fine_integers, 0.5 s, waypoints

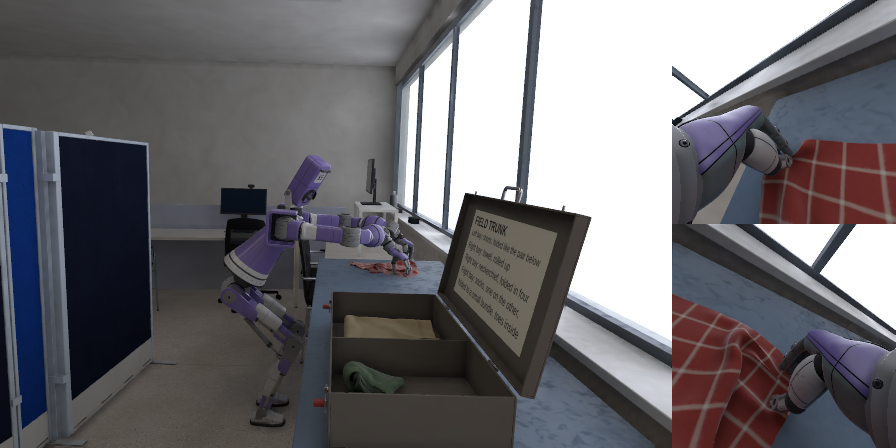R 672 -49 15, 1 0 -100, 91 -41 1, 42, tips 15 19 125, 21 76 126, 4 76 126, -13 76 122. L 755 221 35, 9 6 -99, -83 -55 -11, 0, tips 16 -43 123, 21 -55 126, 4 -53 125, -13 -49 122. Base. Camera 307 -2293 543, 1 99 -12, 100 -1 3
67207,-4865,1536,26345,16968,168,4228,1494,1894,12454,2114,7605,12593,415,7639,12584,-1265,7555,12164,75515,22060,3474,-26806,14456,-780,0,1556,-4303,12322,2067,-5486,12555,361,-5342,12463,-1262,-4941,12175,0,0,0

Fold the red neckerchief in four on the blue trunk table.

66752,-4611,1128,26321,16977,130,1018,1725,4655,11697,2059,5815,12187,417,6582,12310,-1264,6797,12164,75550,22077,3416,-26808,14456,-771,0,1602,-5102,11985,2043,-4739,12319,387,-5196,12352,-1263,-4934,12175,-3,-6,0
